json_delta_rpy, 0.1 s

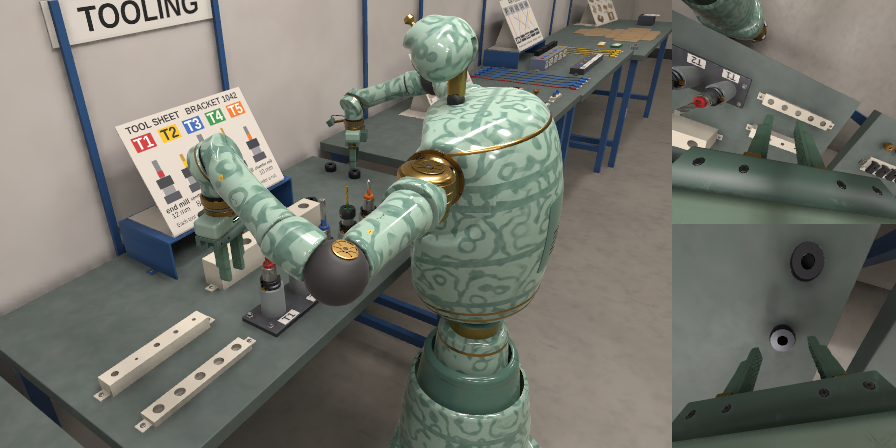R 537 -501 880, 1 0 -100, 26 -96 0, 64. L 368 456 1064, 0 0 -100, 0 100 0, 30. Base. Camera -165 1118 1602, 38 -79 -48, -91 -42 -4

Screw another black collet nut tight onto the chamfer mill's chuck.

{"right": {"position": {"x": -0.2, "y": 1.0, "z": -8.2}}}
